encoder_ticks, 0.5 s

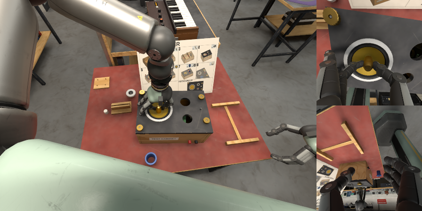R joints 112 91 -119 113 -73 30 -73, 362 -371 964, -6 57 -82, -99 -11 -1, 70, tips 0 -45 145, 23 44 147, 0 43 147, -23 43 147. L joints 113 21 -117 121 -64 9 -67, 421 81 964, 0 1 -100, 28 -96 -1, 16, tips 0 15 143, 23 -87 141, 0 -18 145, -23 -78 145. Torso joints 760. Base. Camera 120 13 1473, 52 12 -85, 23 -97 0
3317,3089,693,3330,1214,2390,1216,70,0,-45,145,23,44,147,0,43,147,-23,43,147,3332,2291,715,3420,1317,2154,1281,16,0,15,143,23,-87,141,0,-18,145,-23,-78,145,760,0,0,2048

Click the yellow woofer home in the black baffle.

3317,3086,693,3328,1215,2391,1217,71,0,-45,145,23,43,147,0,43,147,-23,44,147,3319,2292,708,3417,1325,2141,1276,0,0,-21,119,23,-89,140,0,37,100,-23,-78,145,760,0,0,2048
